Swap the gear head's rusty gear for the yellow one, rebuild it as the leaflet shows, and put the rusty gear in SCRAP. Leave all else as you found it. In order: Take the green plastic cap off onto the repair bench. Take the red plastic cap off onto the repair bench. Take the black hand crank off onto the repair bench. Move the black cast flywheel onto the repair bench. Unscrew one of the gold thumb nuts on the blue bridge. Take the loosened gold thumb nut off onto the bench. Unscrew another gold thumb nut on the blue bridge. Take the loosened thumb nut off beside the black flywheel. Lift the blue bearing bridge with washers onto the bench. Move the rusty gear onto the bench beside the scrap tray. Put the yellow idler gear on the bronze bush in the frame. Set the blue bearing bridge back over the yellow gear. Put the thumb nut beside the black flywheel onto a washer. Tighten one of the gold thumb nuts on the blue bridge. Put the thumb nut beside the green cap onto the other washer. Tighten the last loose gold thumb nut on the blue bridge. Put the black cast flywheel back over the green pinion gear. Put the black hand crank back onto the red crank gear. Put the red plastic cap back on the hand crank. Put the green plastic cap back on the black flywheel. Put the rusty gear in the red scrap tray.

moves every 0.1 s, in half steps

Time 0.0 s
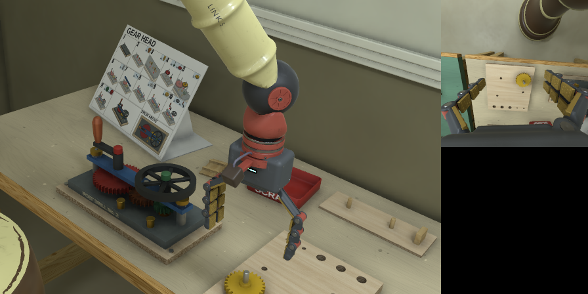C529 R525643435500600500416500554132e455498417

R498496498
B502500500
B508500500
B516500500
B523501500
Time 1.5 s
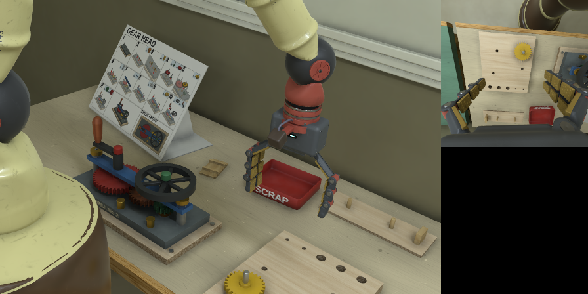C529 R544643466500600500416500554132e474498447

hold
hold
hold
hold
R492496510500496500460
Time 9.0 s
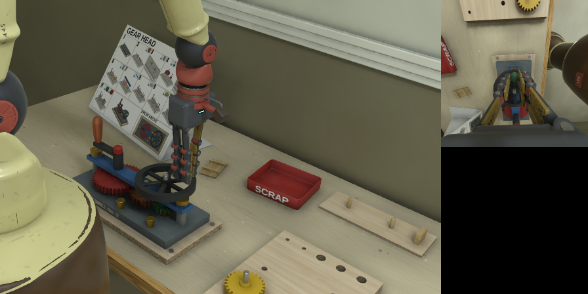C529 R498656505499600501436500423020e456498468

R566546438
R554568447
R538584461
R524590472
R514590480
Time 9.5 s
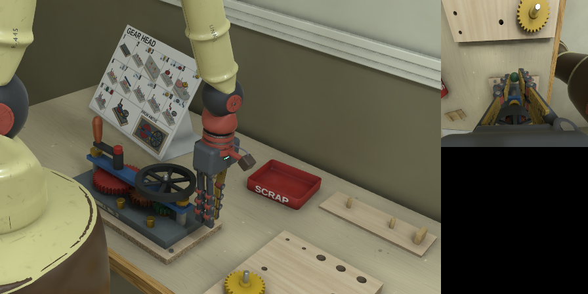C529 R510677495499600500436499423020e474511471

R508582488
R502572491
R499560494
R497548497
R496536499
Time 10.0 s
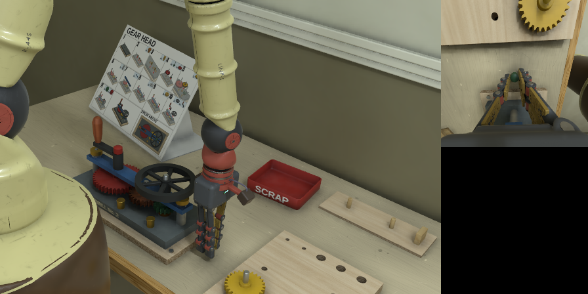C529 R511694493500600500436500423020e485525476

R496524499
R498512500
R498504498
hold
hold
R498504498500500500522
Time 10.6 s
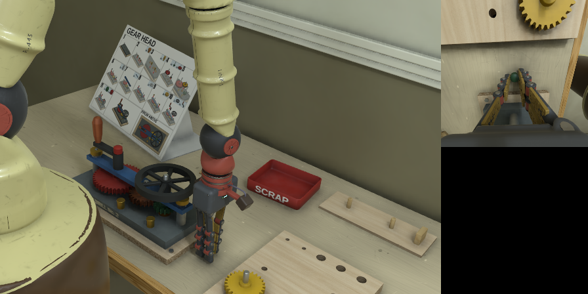C529 R511696493500600500436500423020e486528477

R498502498
hold
R498500498
R498494500
R498490500
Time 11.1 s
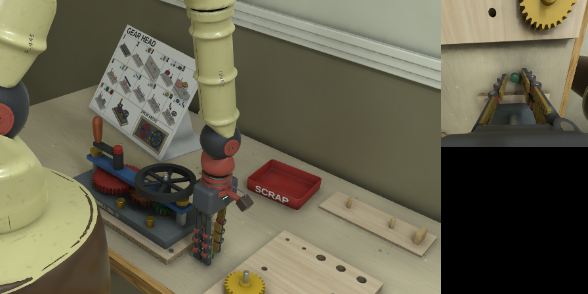C529 R511697493500600500436500423039e486528477

R498484498
R498472498
R496444501
R495416503
R489400507
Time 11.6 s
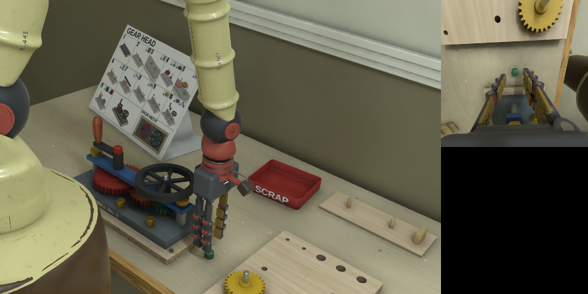C529 R511685494500600500436500423042e480519474

R481394515500500500500
R471396525
R462404533
R450416542
R438428553
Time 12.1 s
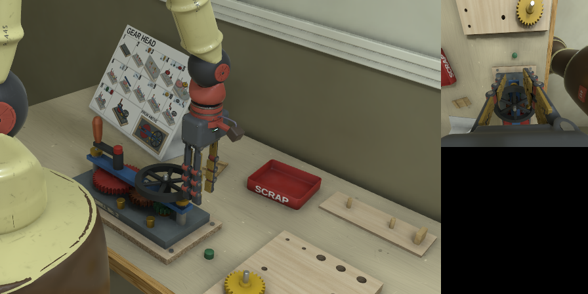C529 R502660501501600500436501424042e461501467

R430446561
R422462565
R419476567
R417486570
R417494570
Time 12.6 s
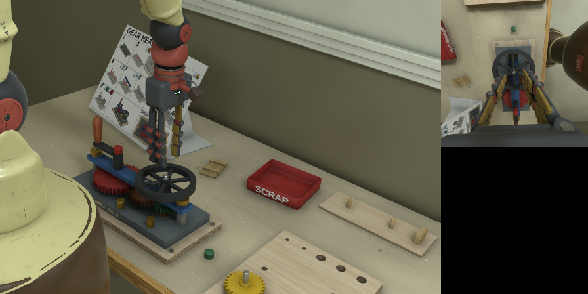C529 R482650519502600500436501424042e446496471

R417498570
R419500569
R421500567
R426504562
R434510554
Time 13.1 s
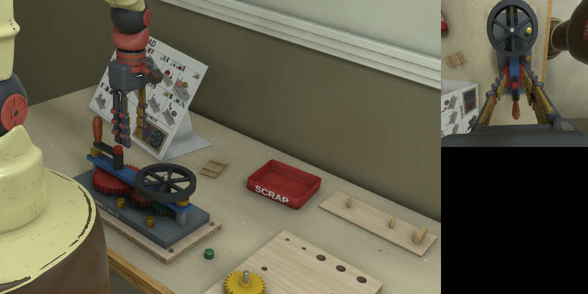C529 R460651538501600500436501423042e438498480

R451526540
R470540523
R488542509
R496536501
R499524496
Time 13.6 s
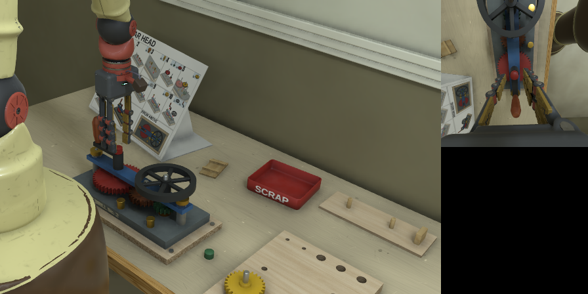C529 R453661544500600500436500423042e436504490

R499514496
hold
hold
hold
R502498498
R502498498500500500470
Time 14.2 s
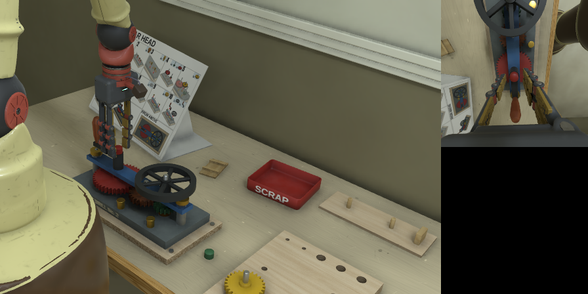C529 R452663544500600500436500423042e437505491

hold
hold
hold
hold
hold
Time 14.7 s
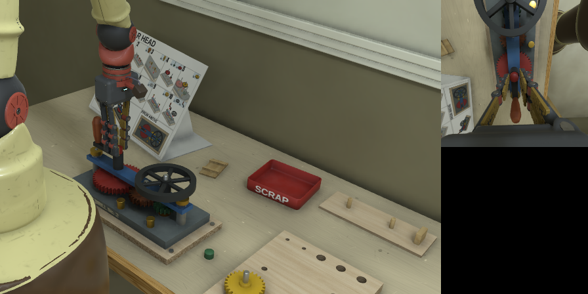C529 R453663544500600500436500423021e437505491

hold
hold
hold
hold
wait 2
R501482496
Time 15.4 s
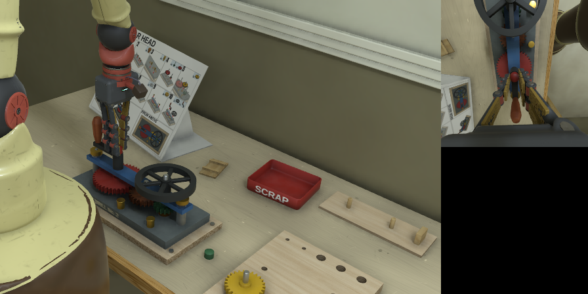C529 R453663544500600500436500423020e437505491

R499466496
R498440498
R490424500
R472414510
R449416520
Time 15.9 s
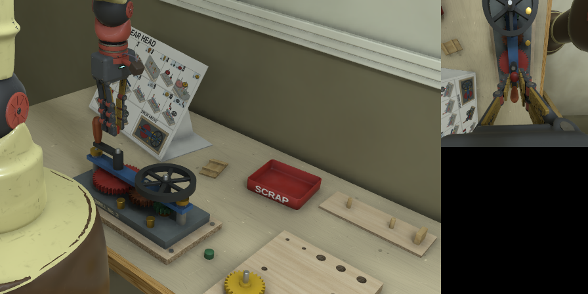C529 R450647545501600501436501424020e433497481

R425440531
R408470537
R402500540
R406524537
R419552531500500502500
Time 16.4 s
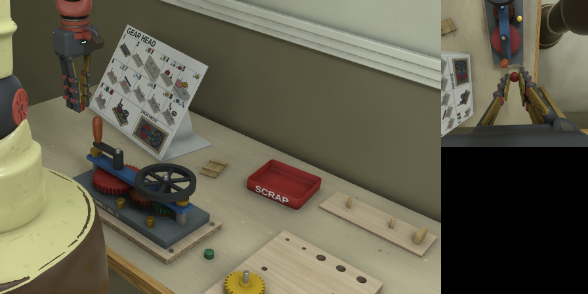C529 R426642555501600500436501424020e422496484

R433574523
R448590516
R461598511
R475604506
R480604504
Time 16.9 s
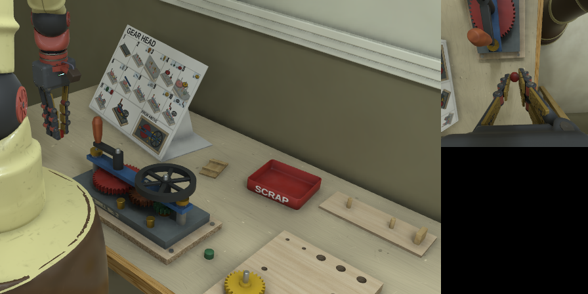C529 R413666561501600499436500423020e416511502

R488600501
R493592497
R495580497
R497566497
R499552494
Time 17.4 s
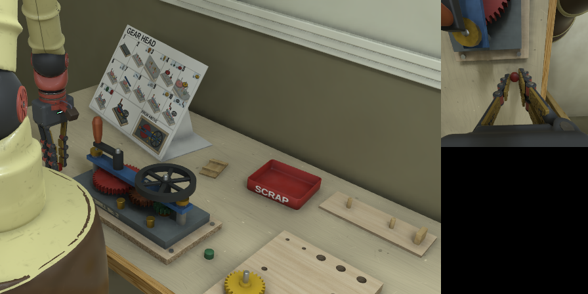C529 R411690561500600499436500424020e414528515

R501540496
R502526498
R502514498
R500504498
hold
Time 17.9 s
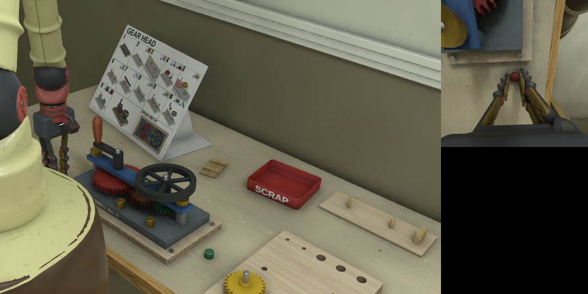C529 R411697561500600500436500423020e414533518

hold
R499500496500500500522
hold
R501498496
hold
R501496496
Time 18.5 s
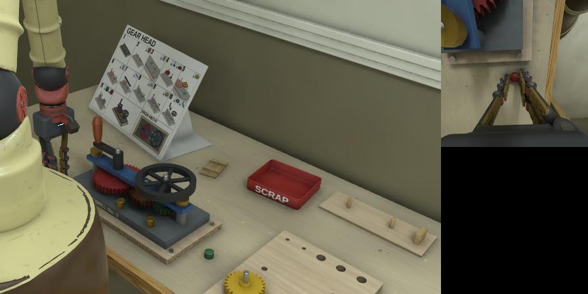C529 R411697561500600500436500423023e413533518

R500492498
R500484498
R501472496
R502444498
R502418498
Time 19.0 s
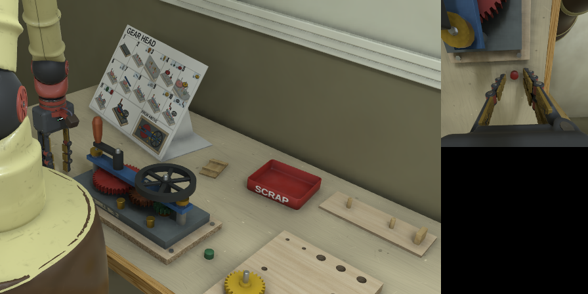C529 R411691561500600500436500423042e414528515

R505400497
R509394496
R515392495
R521394493
R530396489
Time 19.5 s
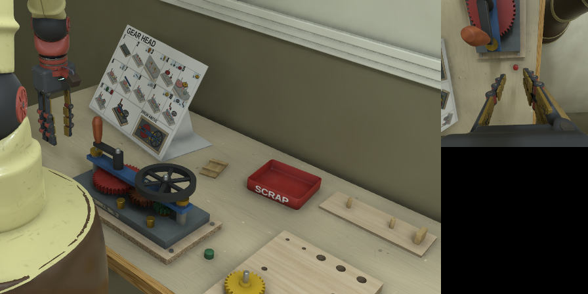C529 R414663560500600501436501423042e417509499

R540400487
R555410481
R569422476
R582442471
R590466470
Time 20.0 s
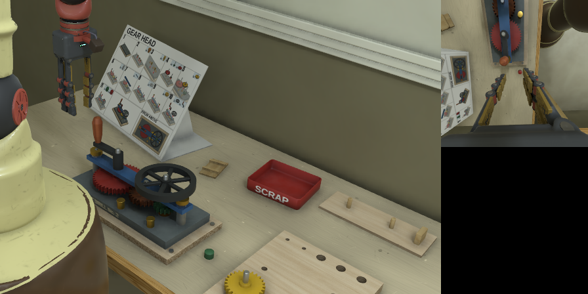C529 R430641555500600501436501423042e424496483

R582506471
R569544476
R546570484500502498500
R524576488
R510572492
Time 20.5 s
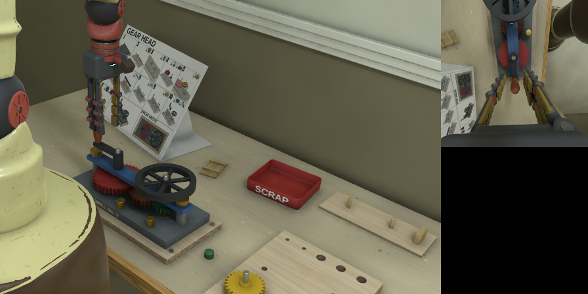C529 R445653551500600500435500424042e432501488

R505562493
R503548493
R501536494
R502524498
R502514498
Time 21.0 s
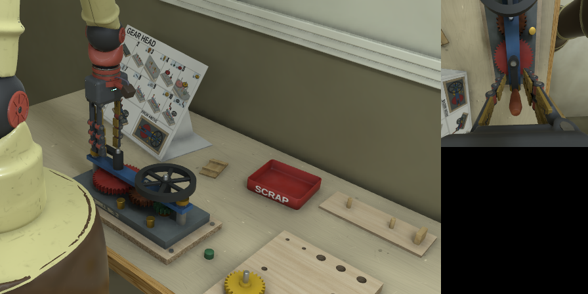C529 R446666550501600500435500424042e434509496

hold
hold
hold
hold
R500498498500500500467
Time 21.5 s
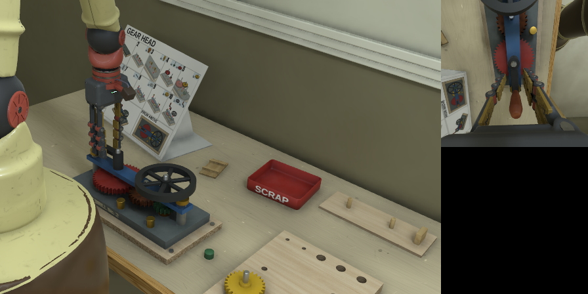C529 R446667550501600500435501424042e434509497

hold
hold
R501496496
hold
hold
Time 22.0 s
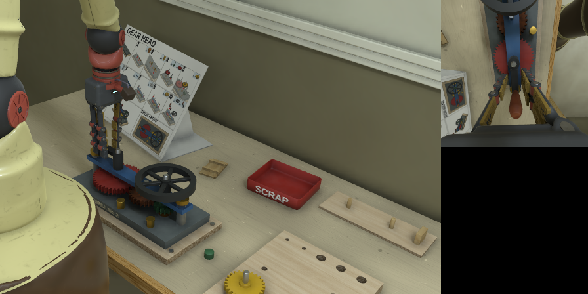C529 R446667550501600500435501424029e434509497

hold
hold
hold
hold
hold
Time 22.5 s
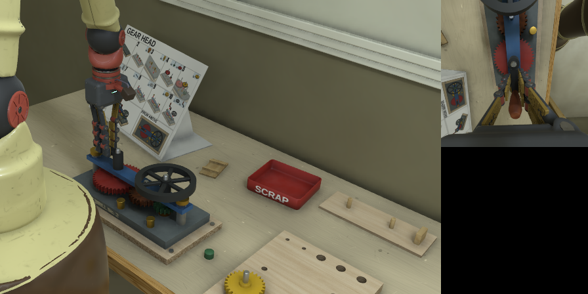C529 R446667550501600500435500424017e434509497

hold
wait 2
R500484498
R500470498
R502452498
R502442498
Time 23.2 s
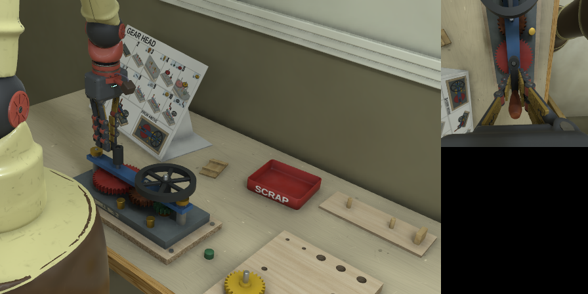C529 R446662550501600500435501424017e433506493

R500436498
R500440500
R503454512498500498500
R503476524495500495500
R506508544492500492500
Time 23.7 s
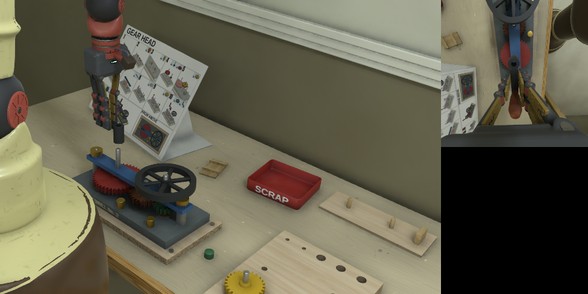C529 R446650553503600499435501424017e431501488

R507536560489500488500
R507554570489500488500
R506560574491500486500
R508560572491500486500
R508560572491498486500
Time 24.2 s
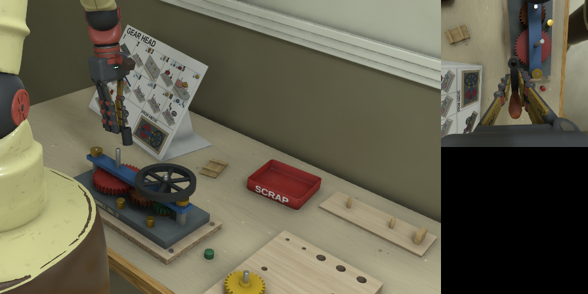C529 R448664573514598487435499424017e429519512

R509562570493498485500
R507562568493500485500
R507562558493500487500
R506562546493498487500
R504558528493498489500
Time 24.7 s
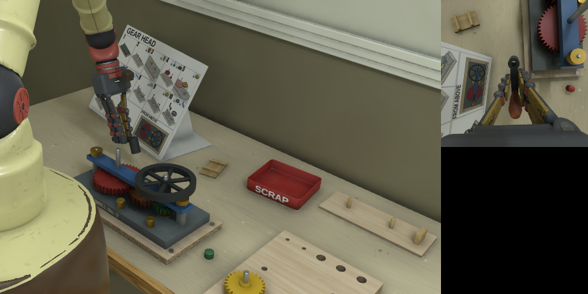C529 R450680589525594478435499424017e426545531

R502550516496500493500
R501540506499500494500
R502532500
R502520498
R502510498500500500500
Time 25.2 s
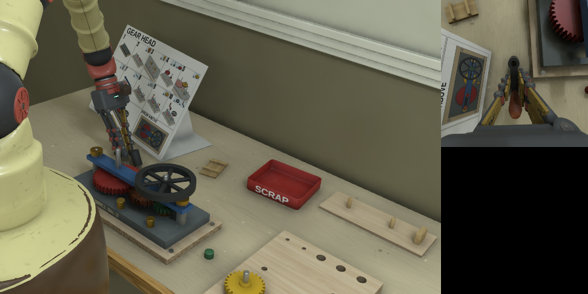C529 R450693593531592474435501424017e425556536

R499506496
R499506496
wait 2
R499506496500500500525
R499504496
hold
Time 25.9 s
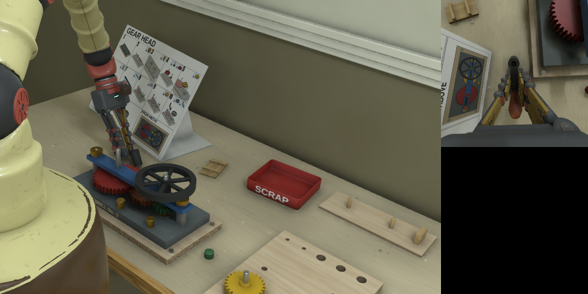C529 R450693593531592474435500424017e425557536

R499502496
hold
R501496496
R501486496
R501476496
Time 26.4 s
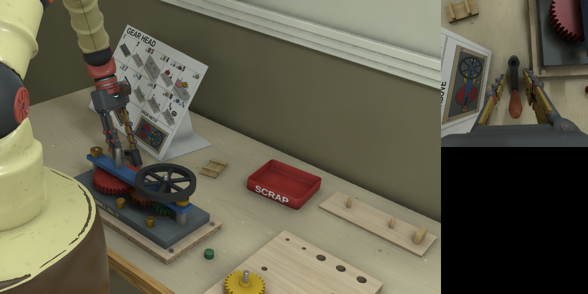C529 R450693593531591474435500424042e425557536

R501460496
R500444498
R500448498
R499462496
R501480496
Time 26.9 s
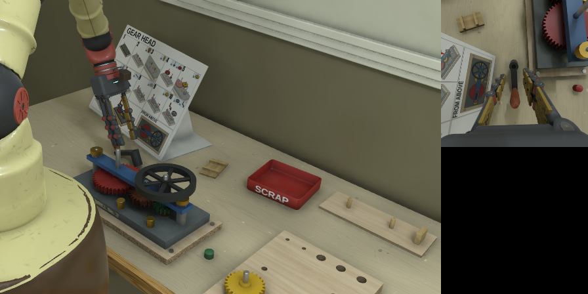C529 R450682593531592474435501424042e425549533

hold
hold
hold
R499482496502500502540
R501466494502500502540
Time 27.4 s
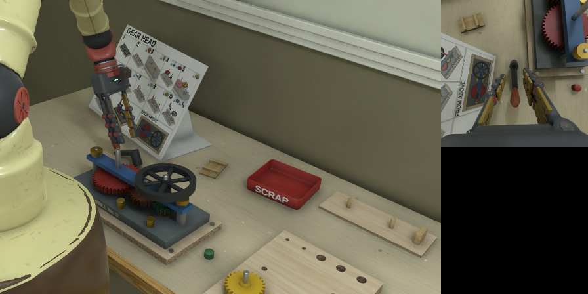C529 R450681593531592474435500424042e425547532

R506442488503500505540
R509424477506500507540
R516414460508500508540
R521418438506500509540
R528434422506500509540
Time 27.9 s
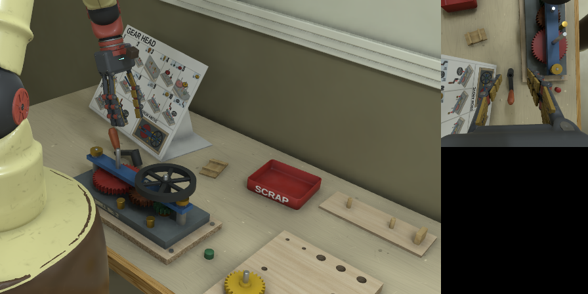C529 R454661583524595481436501424067e428527520

R532448415506500509540
R535464408506500509540
R536472406506500509500
R537482401504500509500
R537488401504500509500
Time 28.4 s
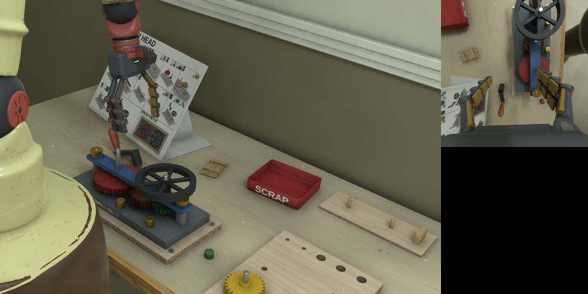C529 R464654558516598488436501423111e435509500

R535492402506500509500
R535492402506500509500
R537492399506502509500
R537494399506500509500
R535496402506500509500
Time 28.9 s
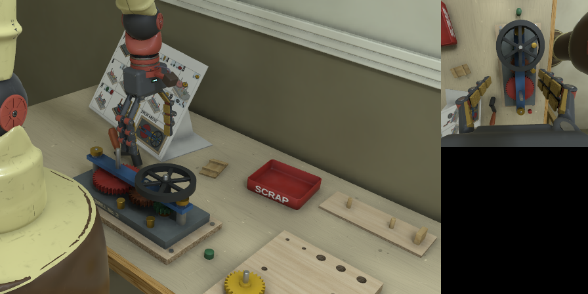C529 R474653531507600495436501423111e442500482

R534500406506500507500
R531516417504500507500
R524534431504500507500
R515548458503500505500
R508552480
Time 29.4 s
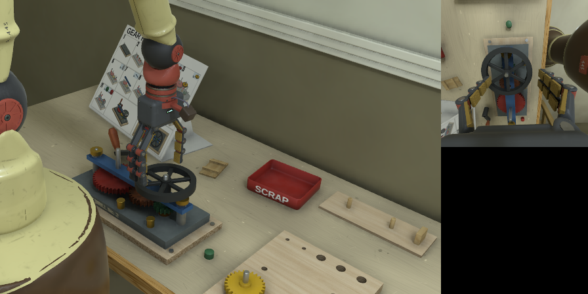C529 R480662514500600500436500423111e450500474

R502546491500500500500
R499534496
R497520497
R499510496
R500504498
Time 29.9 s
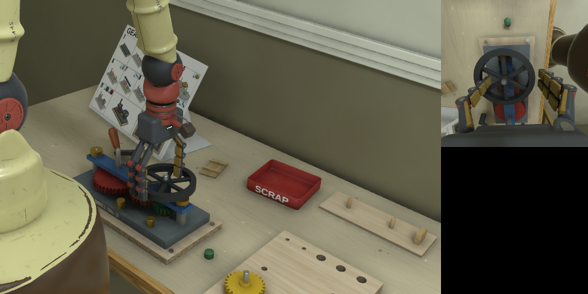C529 R480669514501600500436500423111e454505479

R500500498
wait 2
R499496496500500500468
hold
R502498498
hold
